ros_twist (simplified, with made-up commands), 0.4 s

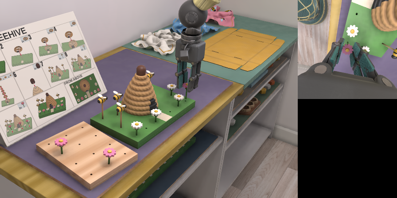R 588 -331 864, -2 -1 -100, 96 -29 -2, 28. Camera 350 752 1414, 28 -83 -49, -94 -35 5

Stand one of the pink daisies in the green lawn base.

twist: {linear: {x: 0.000, y: 0.001, z: -0.033}, angular: {x: 0.00, y: 0.00, z: 0.00}}
gripper: {position: 0.017}
